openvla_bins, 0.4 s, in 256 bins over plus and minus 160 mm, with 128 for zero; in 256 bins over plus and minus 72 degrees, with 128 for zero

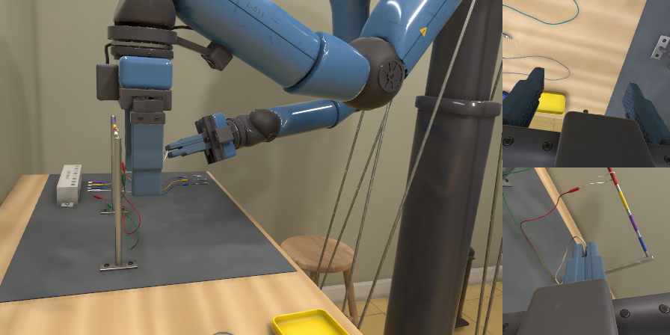R -153 -35 841, -81 27 -52, -30 -95 -2, 3. L -122 4 473, -7 97 23, -33 -24 91, 94. Base. Camera 319, 6 -97 -23

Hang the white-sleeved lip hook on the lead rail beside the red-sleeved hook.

136 125 62 134 90 154 1 128 128 128 128 128 128 255 128 128 128
